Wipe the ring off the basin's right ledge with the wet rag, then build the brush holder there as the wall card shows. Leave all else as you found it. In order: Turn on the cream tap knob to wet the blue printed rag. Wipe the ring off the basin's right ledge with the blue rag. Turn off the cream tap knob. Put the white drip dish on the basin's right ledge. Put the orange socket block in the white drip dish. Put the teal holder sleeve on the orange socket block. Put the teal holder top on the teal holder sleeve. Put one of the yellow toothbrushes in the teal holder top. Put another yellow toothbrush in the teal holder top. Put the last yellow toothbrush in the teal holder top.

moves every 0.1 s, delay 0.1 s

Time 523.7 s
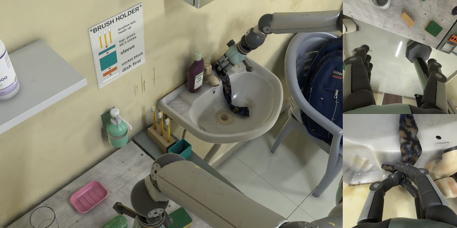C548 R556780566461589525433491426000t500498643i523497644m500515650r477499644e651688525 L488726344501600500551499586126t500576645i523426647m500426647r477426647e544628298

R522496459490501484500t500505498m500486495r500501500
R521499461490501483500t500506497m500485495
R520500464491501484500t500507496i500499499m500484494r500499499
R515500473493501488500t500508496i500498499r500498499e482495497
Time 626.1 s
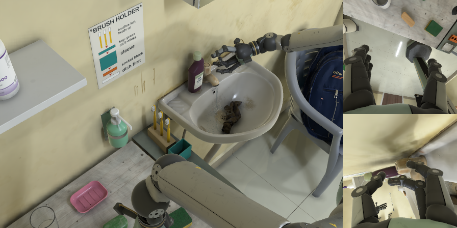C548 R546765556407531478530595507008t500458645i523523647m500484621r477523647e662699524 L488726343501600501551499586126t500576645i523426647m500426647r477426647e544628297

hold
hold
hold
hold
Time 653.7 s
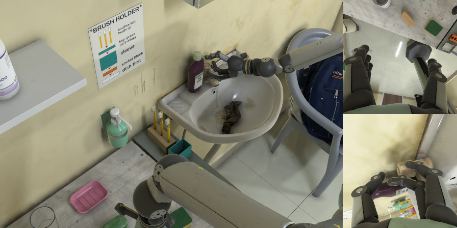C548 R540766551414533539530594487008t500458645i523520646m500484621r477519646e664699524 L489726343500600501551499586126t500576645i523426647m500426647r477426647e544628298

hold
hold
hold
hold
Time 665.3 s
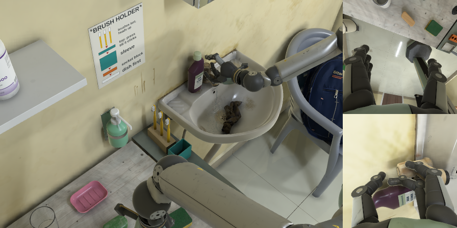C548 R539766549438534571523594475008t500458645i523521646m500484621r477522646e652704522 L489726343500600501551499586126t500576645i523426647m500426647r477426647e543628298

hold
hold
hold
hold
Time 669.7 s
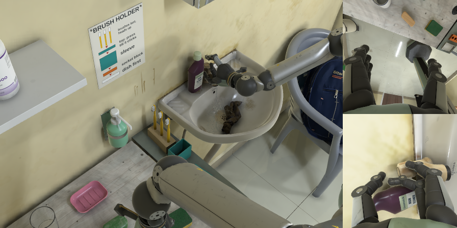C548 R538766549450533580518594473008t500458645i523521646m500484621r477522646e645708520 L488726343501600501551499586126t500576645i523426647m500426647r477426647e543628298

hold
hold
hold
hold
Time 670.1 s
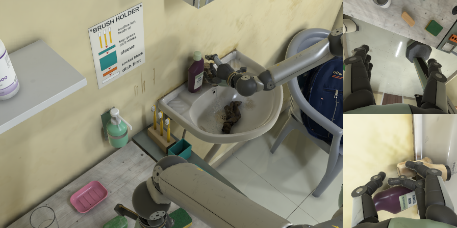C548 R538766549450533580518594473008t500458645i523521646m500484621r477522646e645708520 L488726343501600501551499586126t500576645i523426647m500426647r477426647e543628298

hold
hold
hold
hold
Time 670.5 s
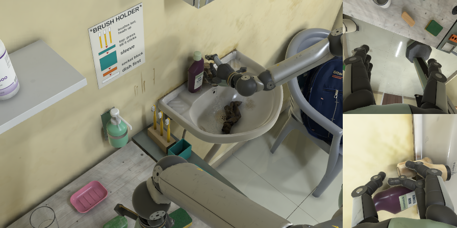C548 R538766549450533580518594473008t500458645i523521646m500484621r477522646e645708520 L488726343501600501551499586126t500576645i523426647m500426647r477426647e543628298

hold
hold
hold
hold
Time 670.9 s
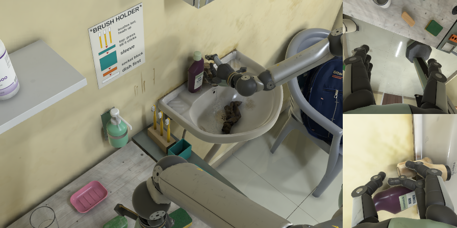C548 R538766549450533580518594473008t500458645i523521646m500484621r477522646e645708520 L488726343501600501551499586126t500576645i523426647m500426647r477426647e543628298

hold
hold
hold
hold
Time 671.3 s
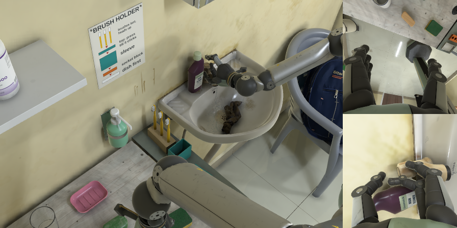C548 R538766549450533580518594473008t500458645i523521646m500484621r477522646e645708520 L488726343501600501551499586126t500576645i523426647m500426647r477426647e543628298

hold
hold
hold
hold
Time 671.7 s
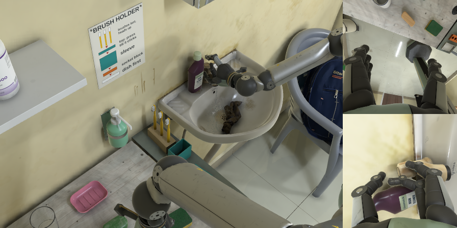C548 R538766549450533580518594473008t500458645i523521646m500484621r477522646e645708520 L488726343501600501551499586126t500576645i523426647m500426647r477426647e543628298

hold
hold
hold
hold
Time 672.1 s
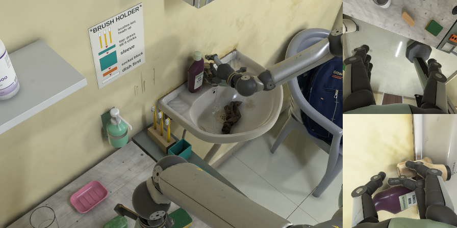C548 R538766549450533580518594473008t500458645i523521646m500484621r477522646e645708520 L488726343501600501551499586126t500576645i523426647m500426647r477426647e543628298

hold
hold
hold
hold
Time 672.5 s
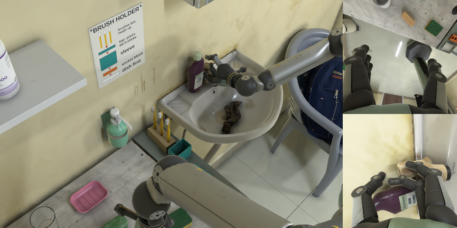C548 R538766549450533580518594473008t500458645i523521646m500484621r477522646e645708520 L488726343501600501551499586126t500576645i523426647m500426647r477426647e543628298

hold
hold
hold
hold
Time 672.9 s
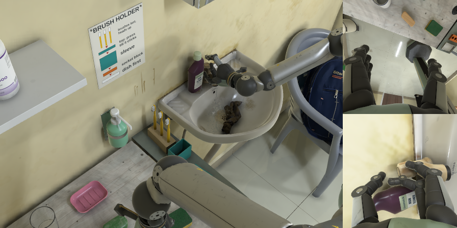C548 R538766549450533580518594473008t500458645i523521646m500484621r477522646e645708520 L488726343501600501551499586126t500576645i523426647m500426647r477426647e543628298

hold
hold
hold
hold
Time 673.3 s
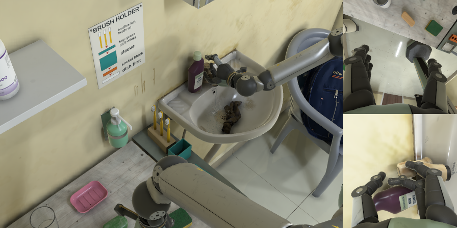C548 R538766549450533580518594473008t500458645i523521646m500484621r477522646e645708520 L488726343501600501551499586126t500576645i523426647m500426647r477426647e543628298

hold
hold
hold
hold
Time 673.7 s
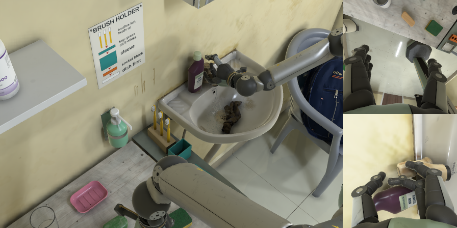C548 R538766549450533580518594473008t500458645i523521646m500484621r477522646e645708520 L488726343501600501551499586126t500576645i523426647m500426647r477426647e543628298

hold
hold
hold
hold
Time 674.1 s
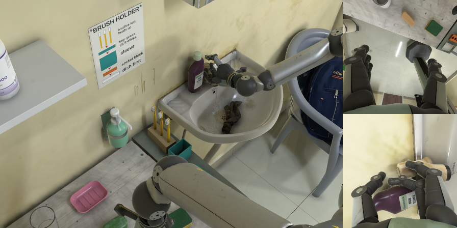C548 R538766549450533580518594473008t500458645i523521646m500484621r477522646e645708520 L488726343501600501551499586126t500576645i523426647m500426647r477426647e543628298

hold
hold
hold
hold
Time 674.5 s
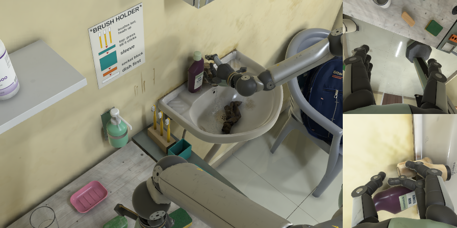C548 R538766549450533580518594473008t500458645i523521646m500484621r477522646e645708520 L488726343501600501551499586126t500576645i523426647m500426647r477426647e543628298

R496497508501500503500
R498497505501498503500
R500498503502497502500
R501497502502495502500
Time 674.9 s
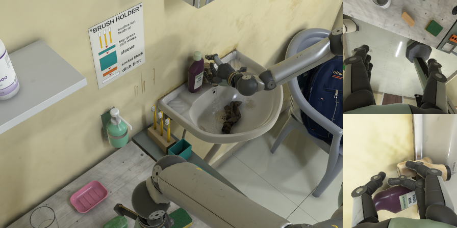C548 R538766549448533579518594473008t500458645i523521646m500484621r477522647e647707521 L488726343501600501551499586126t500576645i523426647m500426647r477426647e543628298

R502496503501491502500r500504499
R502496504501486501500r500506498
R503497504501483501500r500506498
R503498504501482501500r500506498
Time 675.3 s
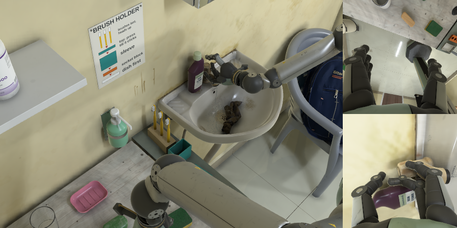C548 R539765549437532571521595476008t500458645i523521646m500484621r477522646e652703523 L488726343501600501551499586126t500576645i523426647m500426647r477426647e544628298

R502498504501482501500r500504500
R502498503501482500500r500500501
R502498502500482500500
R502499503500482500500r500495502
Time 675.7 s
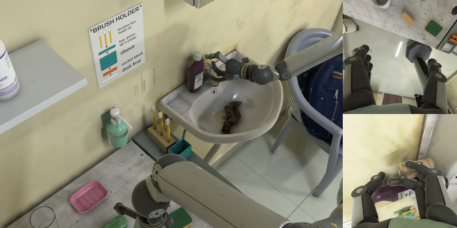C548 R539765551420531552526595483008t500458645i523520646m500484621r477526645e661700524 L488726343501600501551499586126t500576645i523426647m500426647r477426647e544628298

R501499503501482500500r500494502
R501499503501482500500r500494502
R500498503500482500500r500494501
R500498503500482500500r500496499e496497501
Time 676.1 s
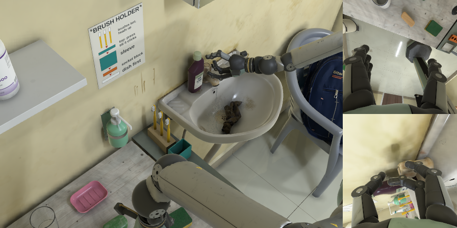C548 R540765551409531529529595491008t500458645i523519646m500484621r477522648e667697524 L488726343501600501551499586126t500576645i523426647m500426647r477426647e544628298

R499498503501483501500r500498497
R499498503501483501500r500505498
R499498503501482500500r500506498
R498498503500482500500
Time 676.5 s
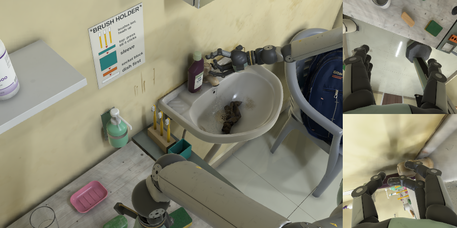C548 R541765553405531504530595499008t500458645i523519646m500484621r477520646e665697524 L488726343501600501551499586126t500576645i523426647m500426647r477426647e544628298

R499499502500483500500r500501501
R499499501500484500500
R497498498501490500500r500497502
R495498496501496500500r500496501
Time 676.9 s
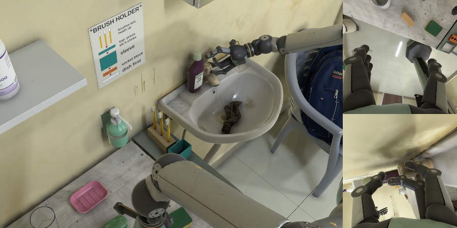C548 R540765554407531479530595506008t500458645i523519646m500484621r477524647e657699524 L488726344501600501551499586126t500576645i523426647m500426647r477426647e544628298

R493498495r500495500
R491498495
R489498494r500495499
R488498494r500494498
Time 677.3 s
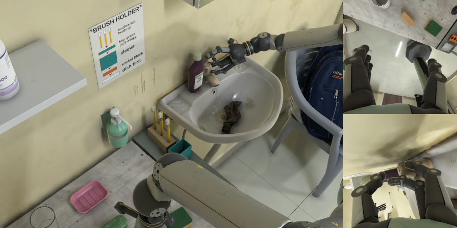C548 R540766554408532476531595508008t500458645i523518646m500484621r477523647e655700524 L489726344500600501551499586126t500576645i523426647m500426647r477426647e544628298

R488497494500503502500
R489497494500507502500
R489496494500508502500
R490496494500508502500
